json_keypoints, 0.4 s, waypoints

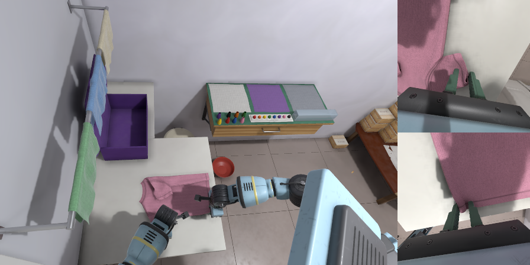R 415 72 14, 0 0 -100, 98 -20 0, 22. L 393 305 14, 0 0 -100, -98 20 0, 24. Base. Camera 172 377 1139, 50 -28 -82, -31 -94 13
{"right": {"points": [414.1, 71.9, 134.3, 393.9, 76.0, 14.2, 435.2, 67.5, 14.3]}, "left": {"points": [392.7, 304.0, 134.1, 371.6, 308.9, 14.0, 414.7, 300.2, 14.2]}, "base": [0.0, 0.0, 0.000]}

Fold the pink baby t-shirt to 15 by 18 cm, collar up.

{"right": {"points": [418.0, 69.9, 131.2, 401.3, 73.4, 11.1, 436.5, 66.1, 11.4]}, "left": {"points": [397.6, 303.3, 132.0, 379.6, 307.2, 12.0, 415.5, 300.0, 12.0]}, "base": [0.1, 0.0, 0.000]}
